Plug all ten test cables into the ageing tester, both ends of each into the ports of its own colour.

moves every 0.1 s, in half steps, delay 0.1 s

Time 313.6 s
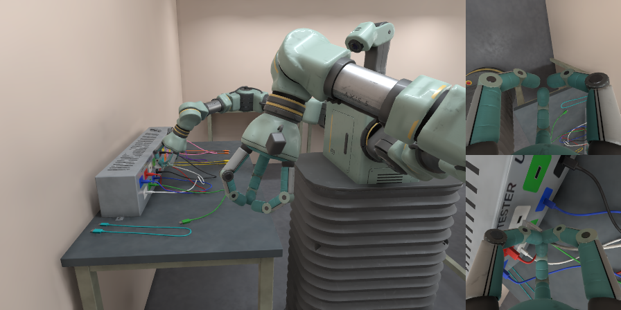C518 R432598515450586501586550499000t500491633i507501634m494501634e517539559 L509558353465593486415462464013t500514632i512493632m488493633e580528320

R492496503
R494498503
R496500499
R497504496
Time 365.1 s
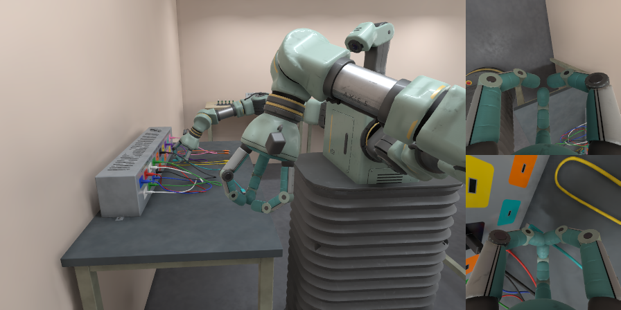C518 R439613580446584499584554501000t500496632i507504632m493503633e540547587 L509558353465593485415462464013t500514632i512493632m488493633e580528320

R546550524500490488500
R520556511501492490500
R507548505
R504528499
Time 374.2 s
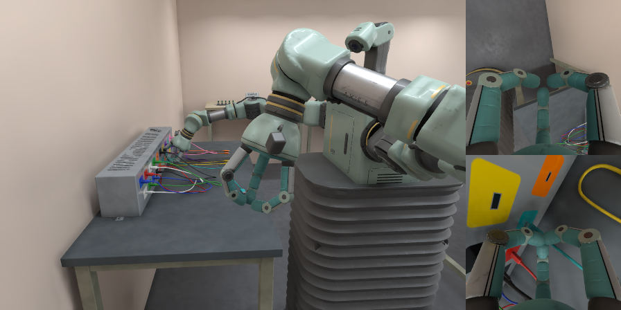C518 R425614576444583499583556501000t500495631i507503632m493503632e527551575 L509558353465593485415462464013t500514632i512493632m488493633e580528320

R495500497
R494496499
R492492499
R490490499500498502500t500516486
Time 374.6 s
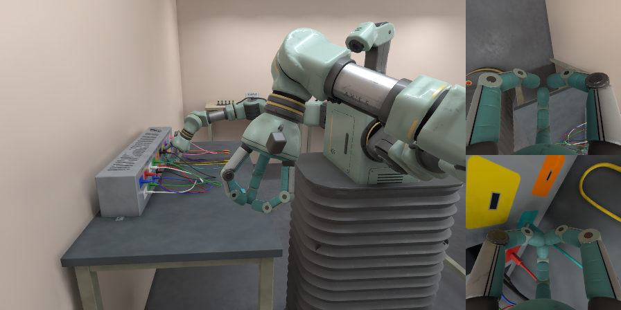C518 R425614576445583499583555501000t500495631i507503632m493503632e527551574 L509558353465593485415462464013t500514632i512493632m488493633e580528320

R488490500i476487476m524487476
R486492500
R486494498t500516486
hold
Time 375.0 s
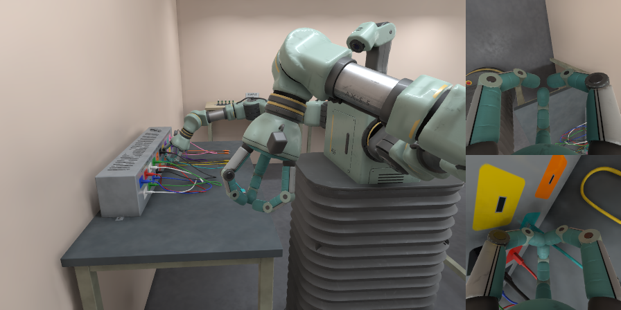C518 R424613576444583499583556502000t500496631i507504632m493504632e526551573 L509558353465593486415462464013t500514632i512493632m488493633e580528320

R491496495
hold
hold
hold
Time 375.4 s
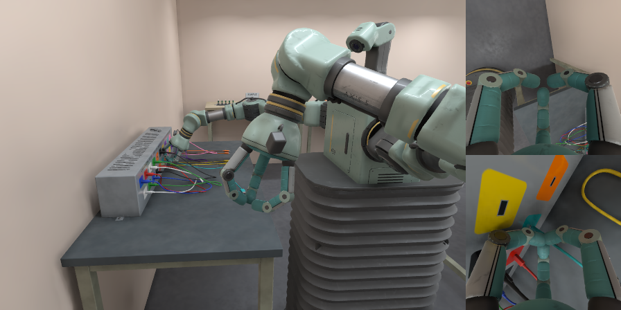C518 R423613576444583499583556502000t500496631i507504632m493504632e525551573 L509558353465593485415462464013t500514632i512493632m488493633e580528320

R489496495499500506500
R487496494499500510500
R483496494500500512500
R479494493500498514500
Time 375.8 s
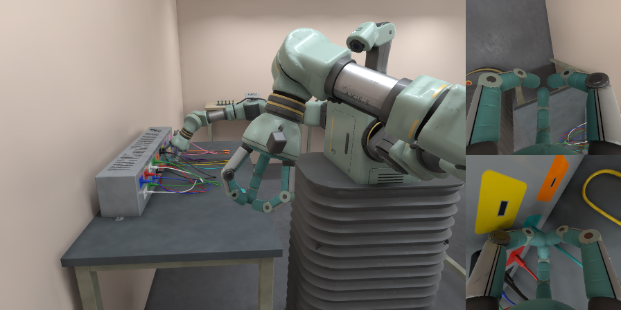C518 R423613577441581499581559501000t500496631i507505632m493505632e526552574 L510558353465593485415462464013t500514632i512493632m488493633e580528320

R475492491500498512500
R472492488
R472492488t500515485i475485475m524485475
hold
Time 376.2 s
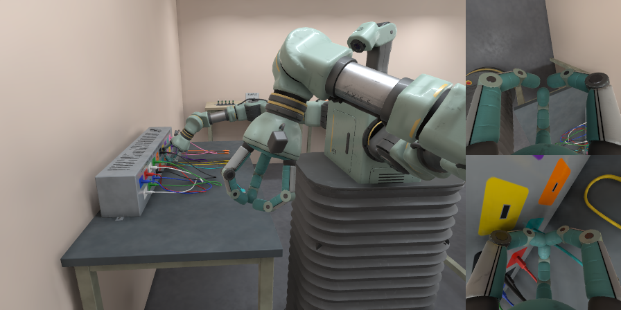C518 R422612577438579498579562501000t500497631i507506632m493506632e527553575 L510557354465593485415462464013t500514632i512493632m488493633e580528320

R498500498500500500500
hold
hold
hold
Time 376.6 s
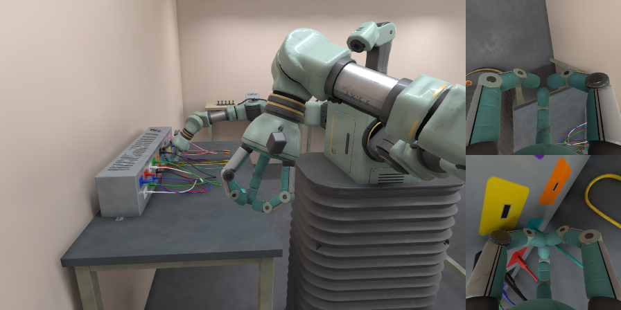C518 R422613577439579498579561501000t500497631i507505632m493505632e527553575 L509558353465593485415462463013t500514632i512493632m488493633e580528320

R494498497
hold
R493498495
R493498491
R490498489
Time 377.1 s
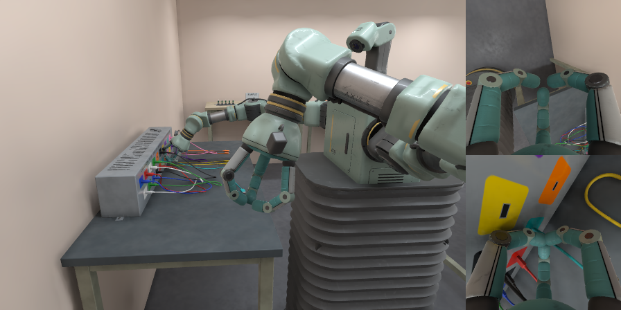C518 R422613577439579498579561501000t500497631i507505632m493505632e528553575 L509558353465593485415462464013t500514632i512493632m488493633e580528320

R490498487
R484496486
R480496487
R474494485
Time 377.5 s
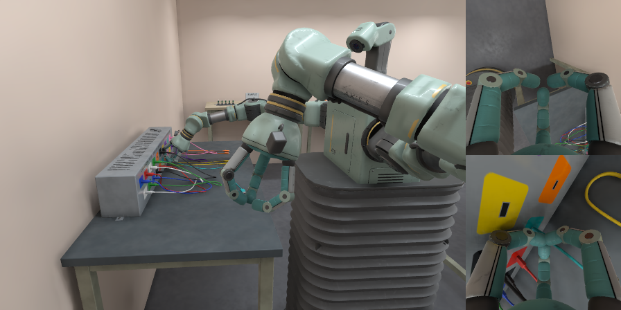C518 R422613577439579498579561501000t500497631i507505632m493505632e527553575 L509558353465593485415462464013t500514632i512493632m488493633e580528320

R470494484
R466492485
R463490483
R464494485t500514485
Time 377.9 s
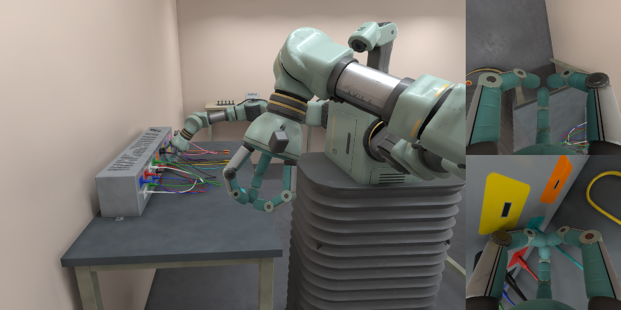C518 R422613576439579498579561500000t500499631i507507632m493507632e526554573 L510557353465593486415462464013t500514632i512493632m488493633e580528320

R466496487t500514485i475483475m525483475
R472498490i475482475m525482475
R481498491
R489498491
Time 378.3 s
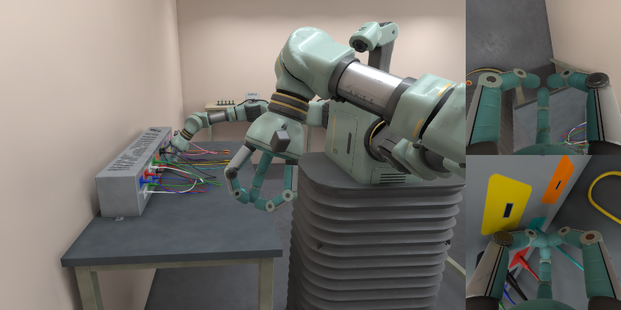C518 R422612576438578498578562500000t500500631i507508632m493508632e526554574 L510557353465592485415462464013t500514632i512493632m488493633e580528320

R495500493
hold
R493500491
hold
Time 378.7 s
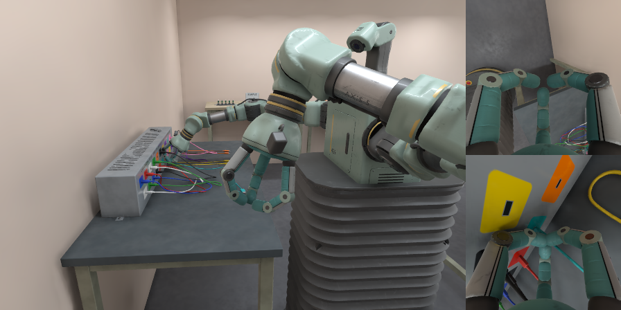C518 R422613576438578498578562501000t500499632i506507632m494507632e527553575 L509558353465593485415462463013t500514632i512493632m488493633e580528320

hold
hold
hold
R494498497t500513487i478485478m522485478 L498502514500508500500
R497500496t500502494i489491489m511491489 L498508527500516500500
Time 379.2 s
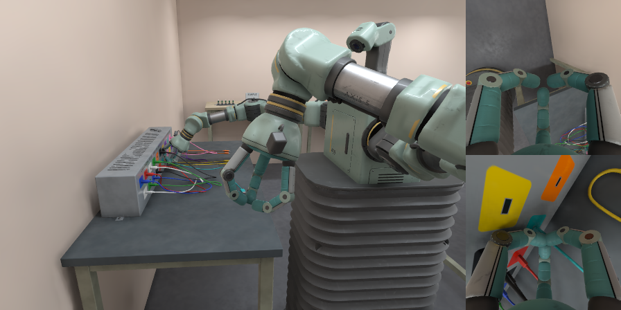C518 R422613576439579498579562501000t500498632i506506632m494506632e527553575 L509558353465593485415462464013t500514632i512493632m488493633e580528320

R502500498t500490500i503499498m497499498 L494510533500530500500
R506500497t500486502i508503501m492503501 L496510533500538502500
R510496499t500485502i509504502m491504502 L496510533500546502500
R512490498t500486503m492505503 L499510535500548502500
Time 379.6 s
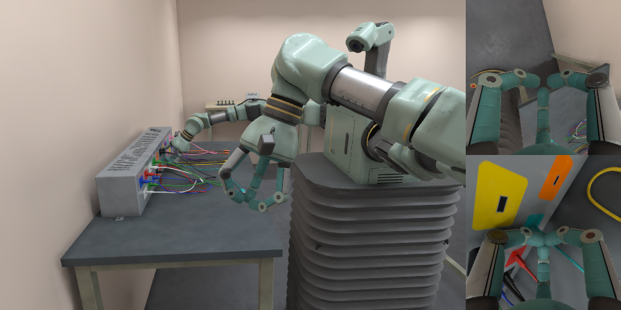C518 R423614576438578498578562501002t500492630i508505631m492505631e528553576 L508559358463593490411462476013t500514632i512493632m488493633e579529320

R514482498t500489501m496502501 L497510537500548502500
R516474498m499501500 L496512541501548504500
R516460500 L496514543501548504500
R520444499t500497502 L496514545501548504500
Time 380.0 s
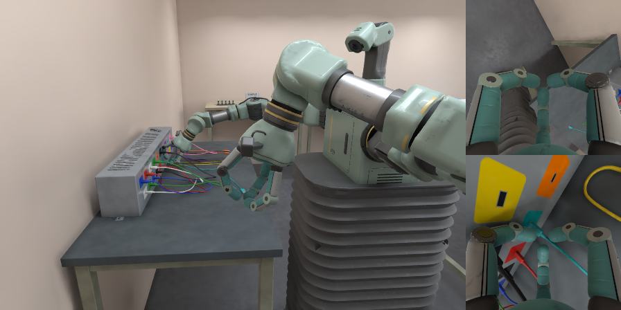C518 R425612576438578498578562501021t500480632i515509633m485509633e531551579 L507562365461592501408461502013t500514632i512493632m488493633e579531319

R530422500500502498500t500502501 L496512545500546502500
R544406496499504496500t500506500i498499500m502498500 L494514545500546502500
R563398489501508492500t500507499 L494514543500546502500
R579400485501512490500t500504499i499499499m500499500 L494514543502548502500
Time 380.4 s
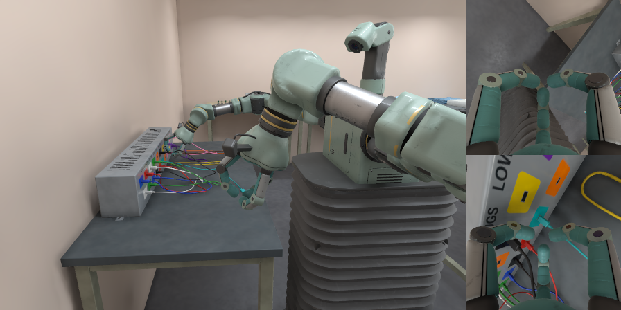C518 R429601575439579499579561501020t500479634i515509633m485509633e535545583 L506564373462592512413460527013t500514632i512493632m488493633e577532319

R594410479500514488500t500505497i493496495m507496496 L494514543502548502500
R604422476500514488500t500502500i499499500m501500500 L494514543502548502500e479496507
R609432473500514486500t500504497i494497496m506497496 L494514545500548502500
R613438470498514486500t500500501i502501502m498502502e556462527 L494512545500546502500
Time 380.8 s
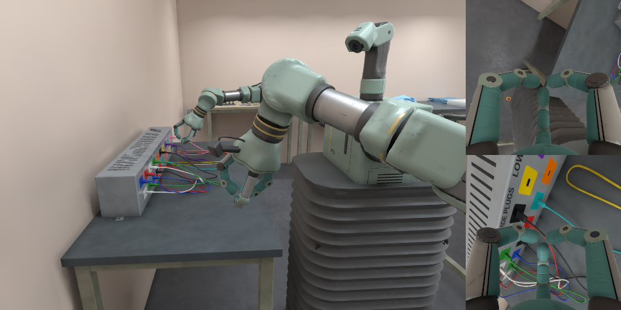C518 R446584572444583504583556494010t500485632i510506631m489506631e548534591 L505568382467591524426459553013t500514632i512493632m488493633e573532321

R615440470498514486500 L494514545502546502500
R615440468498514486500 L494514545502546502500
R615440468498514486500i502501501m498501501 L494514543502548502500
R615442468498514486500 L494514543502548502500
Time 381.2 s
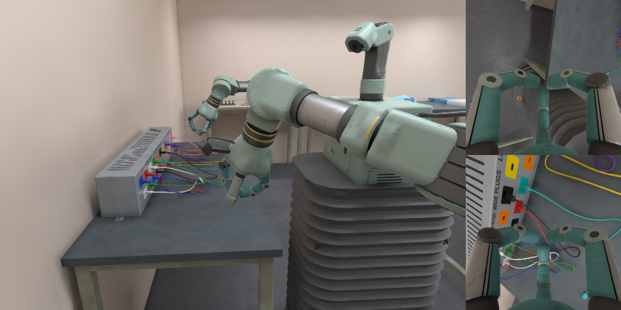C518 R463575568450586507585551488011t500486632i511507632m488507632e556530594 L504570389473591532441458569013t500514632i512493632m488493633e569532322

R615442468498512486500 L492514544502548502500
R613444470498512486500 L492514546502548502500
R603448472496514486500 L492514546502546502500
R591454475496514486500 L494514545502546500500
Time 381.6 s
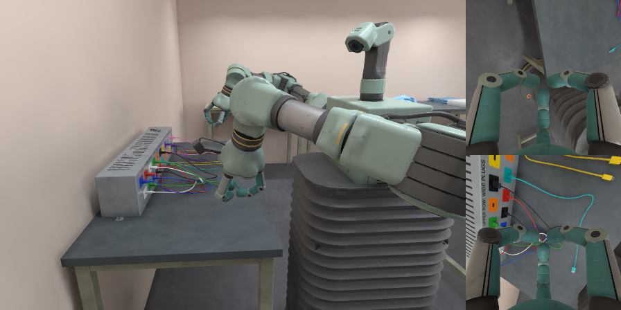C518 R482566562457590510587544480013t500486632i512507632m487508633e563527597 L502573397483590539464457583013t500514632i512493632m488493633e563532325

R574460480 L494514545502546500500
R558468484499506492500 L492514546502548500500
R535480491 L492514546502548502500
R518490496 L492514546502548502500
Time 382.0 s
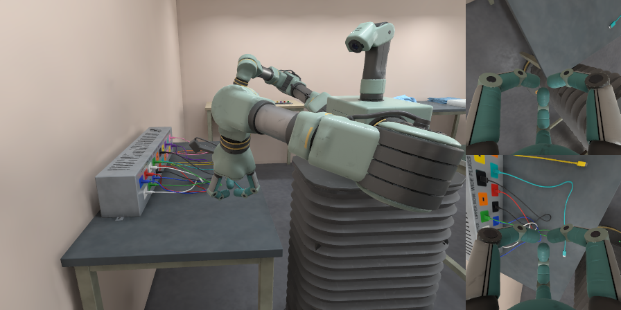C518 R496559559462592511588539474013t500486632i512507632m487508633e568525598 L501576405495590544488456589013t500514632i512493632m488493633e554532330

L492514547502546502500
L492514547502546500500
L494514547502546500500
L494514545502548500500e443494552
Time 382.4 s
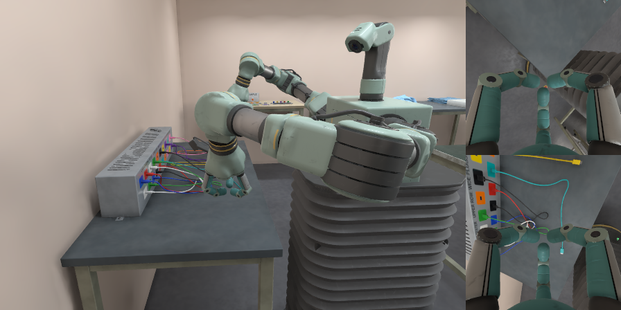C518 R498558558464592511589538473013t500486632i512507632m487508633e568524598 L500579414509589544516455588013t500514632i512493632m488493633e543533338

L494514545502548500500
L492514546502548500500
L492514547502546500500
L492514547502546500500
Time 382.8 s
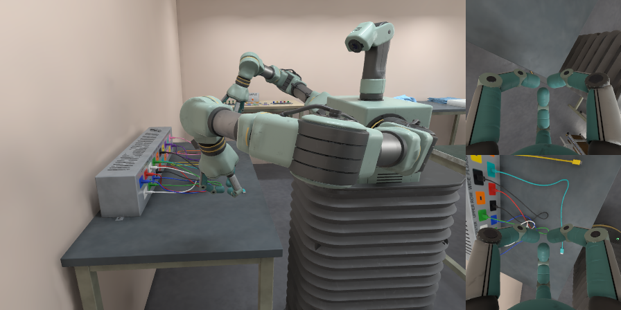C518 R498558558464593511589538473013t500486632i512507632m487508633e568524598 L499581422521589541540454579013t500514632i512493632m488493633e533532347

L494514547502546500500
L494514545502548500500
L494512545502548500500
L494512543500548500500
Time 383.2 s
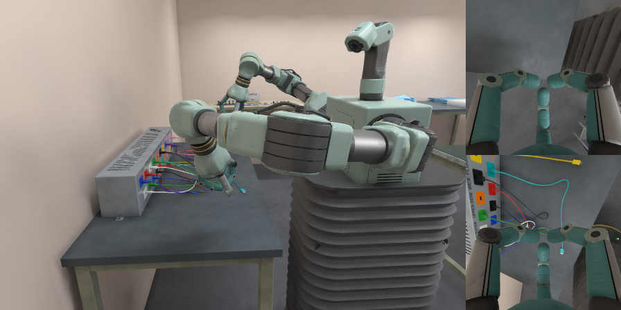C518 R498558558464593511589538473013t500486632i512507632m487508633e568524598 L498584429531588535558453567013t500514632i512493632m488493633e527532356

L494512541500548500500
L495512539500546500500
L495510537502546498500
R504496497 L496510533502546498500
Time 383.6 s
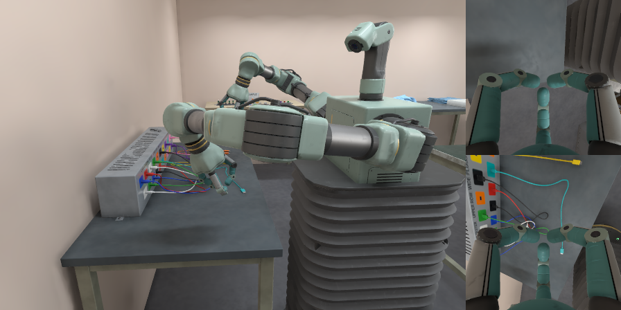C518 R498558558464593511589538473013t500486632i512507632m487508633e568524598 L496586436540588525574452547013t500514632i512493632m488493633e520531368

L496508531502548498500
L498508529502546500500
L498508533500538500500
L498508533500526500500
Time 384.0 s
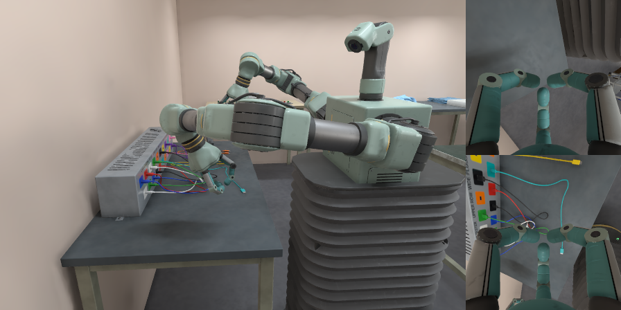C518 R498558558464593511589538473013t500486632i512507632m487508633e568524598 L496588442547587514583451525013t500514632i512493632m488493633e515530381

L499506524
hold
hold
hold
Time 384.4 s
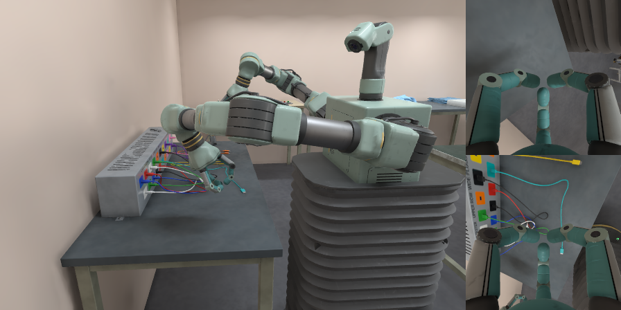C518 R498558558464593511589538473013t500486632i512507632m487508633e568524598 L495590446549587508586451515013t500514632i512493632m488493633e514530389

hold
hold
hold
L504498497
L503498495
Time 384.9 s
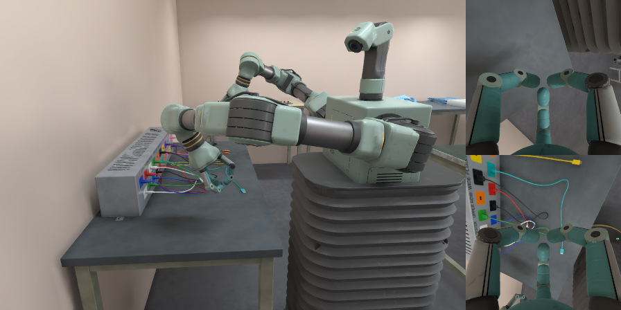C518 R498558558464593511589538473013t500486632i512507632m487508633e568524598 L495590446549587508586451515013t500514632i512493632m488493633e514530389

hold
L503498495
L504498497
hold
hold
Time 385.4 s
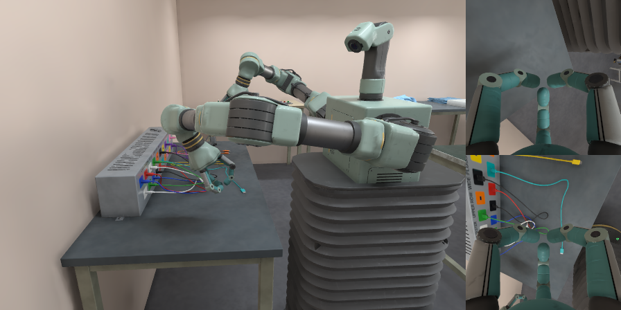C518 R498558558464593511589538473013t500486632i512507632m487508633e568524598 L495590446549587508586451515013t500514632i512493632m488493633e514530388

B500498499
B500491497
B501481495
B502470492
B502461490
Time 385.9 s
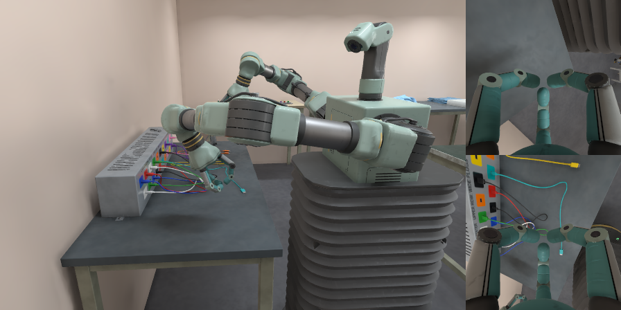C518 R498557563464592512588538473013t500486632i512507632m487508633e569524605 L495590450549587509586451514013t500514632i512493632m488493633e512530396

B502452488
B503446486
B503441485
B503438484
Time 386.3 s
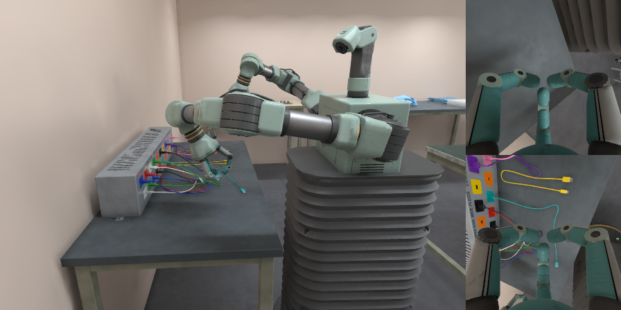C518 R500558588464593513587538469013t500486632i512507632m487508633e573524628 L492590476549587506586451511013t500514632i512493632m488493633e507530422

B503435483
B504435483
B504437484
B503441485
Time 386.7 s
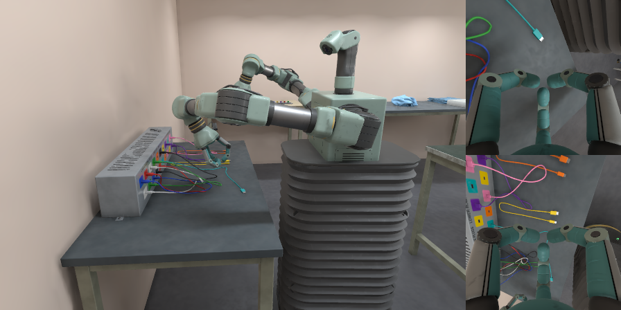C518 R504558621465593514586538465013t500486632i512507632m487508633e578524656 L491590509549587504587451507013t500514632i512493632m488493633e503530453

B502445486
B502452488
B502460490
B502470492
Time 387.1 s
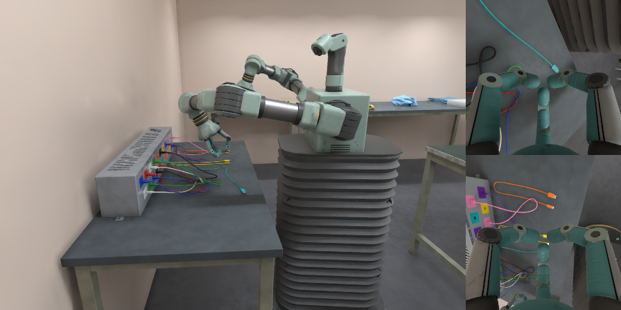C518 R508558646465593515584538462013t500486632i512507632m487508633e583524678 L491590535549587502587451504013t500514632i512493632m488493633e501530477

B502479494
B501490497
B501494498
B502490497
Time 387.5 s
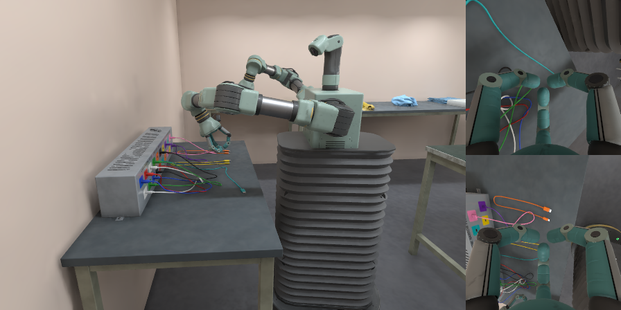C518 R510558655466593516584538461013t500486632i512507632m487508633e585523683 L491590544549587501587451503013t500514632i512493632m488493633e501530484

B505479495
B508469492
B510459489
B512451487
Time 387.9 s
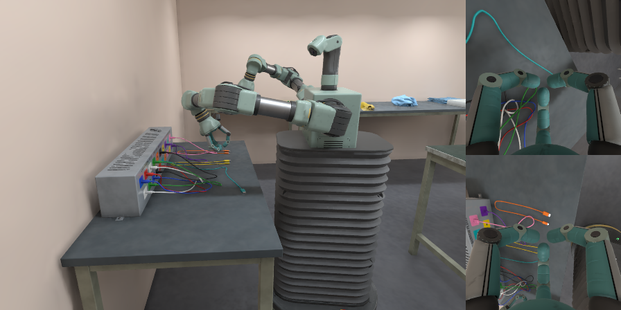C518 R510557662466592517583538460013t500486632i512507632m487508633e586524691 L490590551549587501587451501013t500514632i512493632m488493633e499530493

B513444486
B514440485
B515438484
B515437483
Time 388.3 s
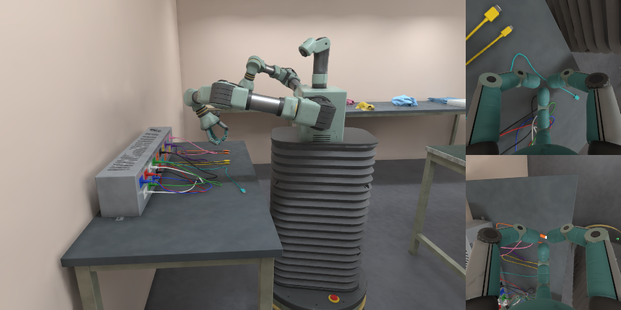C518 R512558694467593518581538456013t500486632i512507632m487508633e590524722 L487590584549587498587451497013t500514632i512493632m488493633e493530528

B515437483
B515439484
B514443486
B512449487
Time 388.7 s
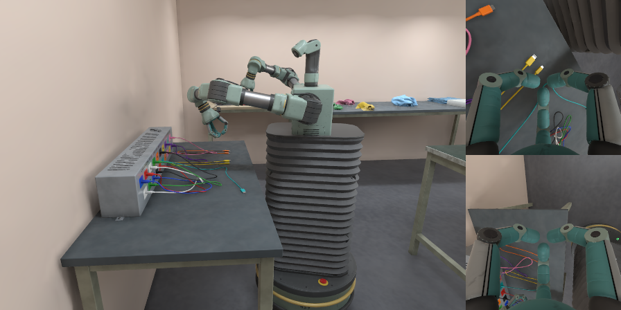C518 R516558725468593520579538452013t500486632i512507632m487508633e595524748 L486590616549587496587451493013t500514632i512493632m488493633e489530559

B510456489
B508465491
B506474493
B504485495
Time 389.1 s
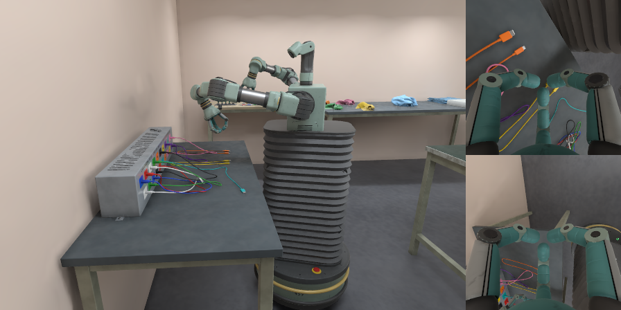C518 R520558745468593521578538449013t500486632i512507632m487508633e598524764 L486590638549587494586451491013t500514632i512493632m488493633e487530578

hold
hold
hold
hold
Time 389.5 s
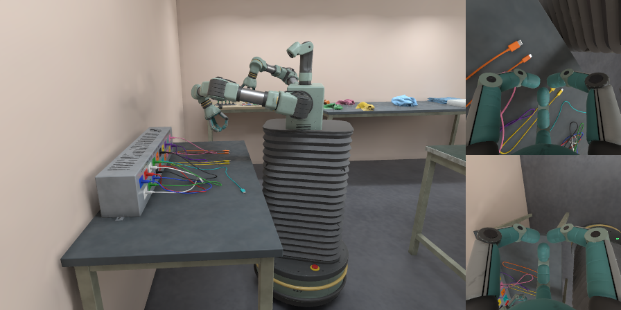C518 R520558747468592521577538449013t500486632i512507632m487508633e599524765 L485590640549587494586451490013t500514632i512493632m488493633e487530579

hold
hold
hold
hold
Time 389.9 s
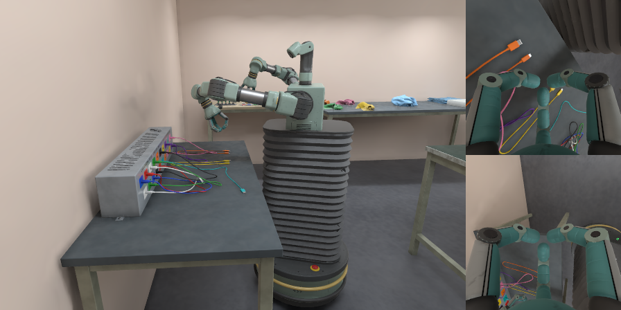C518 R520558748468593521577538449013t500486632i512507632m487508633e599524765 L486590641549587494586451490013t500514632i512493632m488493633e487530580

hold
hold
hold
hold
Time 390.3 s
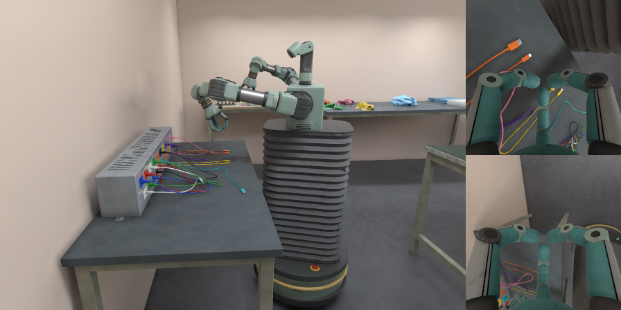C518 R520558747468593521577538449013t500486632i512507632m487508633e599524765 L486590640549587494586451490013t500514632i512493632m488493633e487530580

L502518500
L502540502
L502568502
L502584500
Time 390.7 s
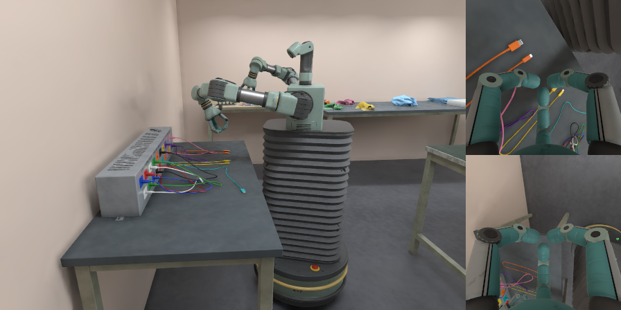C518 R520558747468593521577538449013t500486632i512507632m487508633e599524765 L486594641549587494586451490013t500514632i512493632m488493633e486534581

L502590498
L502586498
L502572498
L502556498
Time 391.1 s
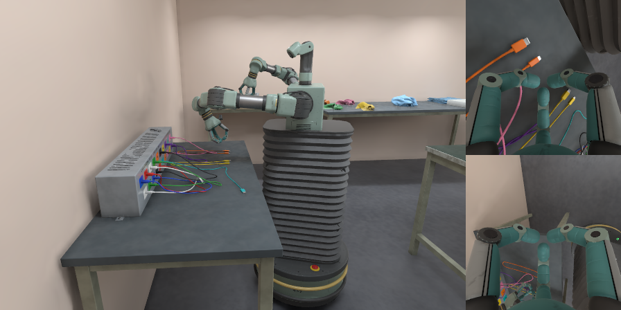C518 R520558747468593521577538449013t500486632i512507632m487508633e599524765 L486608641549587494586450490013t500514632i512493632m488493633e485541581

L502534498
hold
hold
hold
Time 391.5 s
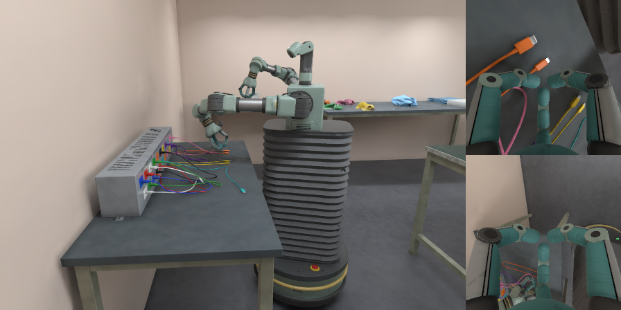C518 R520558747468593521577538449013t500486632i512507632m487508633e599524765 L486615641549587494586451490013t500514632i512493632m488493633e485546582

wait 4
L501496496
hold
hold
L502498498
hold
L504500499500502500500
L511510505500506500500
